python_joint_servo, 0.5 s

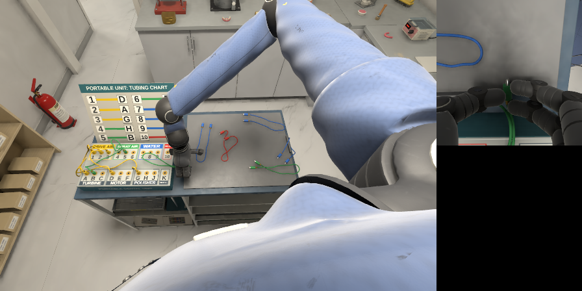R joints 82 26 -121 114 -60 -21 23, 549 -77 44, 0 1 -100, -88 48 0, 4, tips 0 -16 159, 15 10 161, -15 9 161. Torso joints 920. Base. Head -25 58. Camera 120 -35 900, 47 -22 -85, -43 -90 0
arm.servo_j([1.426, 0.449, -2.119, 1.986, -1.044, -0.359, 0.408])
arm.gripper.move(0.004)
arm.move_thumb(0.000, -0.016, 0.159)
arm.move_index(0.015, 0.010, 0.161)
arm.move_middle(-0.015, 0.009, 0.161)
torso.move(0.920)
base.move(0.000, 0.000, 0.000)
head.move(-0.441, 1.017)

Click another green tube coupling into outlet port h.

arm.servo_j([1.448, 0.448, -2.121, 2.003, -1.051, -0.343, 0.425])
arm.gripper.move(0.000)
arm.move_thumb(0.000, -0.007, 0.154)
arm.move_index(0.015, 0.003, 0.157)
arm.move_middle(-0.015, 0.002, 0.157)
head.move(-0.439, 1.017)
